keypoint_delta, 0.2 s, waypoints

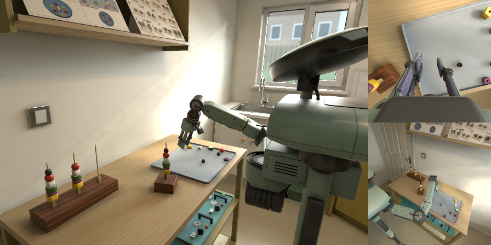R 8 420 1106, -25 94 25, 72 0 69, 35. Base. Camera 574, 0 27 96, 100 -1 0

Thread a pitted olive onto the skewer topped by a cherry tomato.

R537524527503500502506500499
